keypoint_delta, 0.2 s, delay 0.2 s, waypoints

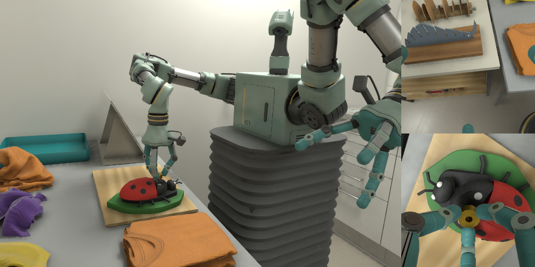R -117 343 898, 0 100 0, -92 0 -38, 21, tips 0 -18 146, 17 9 146, -16 9 146. L 242 175 506, -71 62 -35, -60 -26 75, 142, tips 0 82 147, 71 -41 147, -71 -41 147. Base. Camera 444, 1 24 97, 100 -3 0

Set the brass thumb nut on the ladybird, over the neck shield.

R500502500486501495513501507t500507497i490495495m509496496 L500500501499499500499499499 B500500500
